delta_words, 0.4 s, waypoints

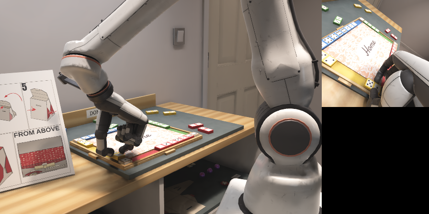R -125 337 806, -10 99 -4, 71 11 70, 9, tips 24 44 155, 25 85 157, 9 64 89, -14 61 80, -31 59 72. Base. Camera 372, 0 24 97, 100 2 0

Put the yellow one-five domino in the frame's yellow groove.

R right 2 down 4 away 1 tipaway 0 close 9t500507497i501493497m500500500r500500500l501500501
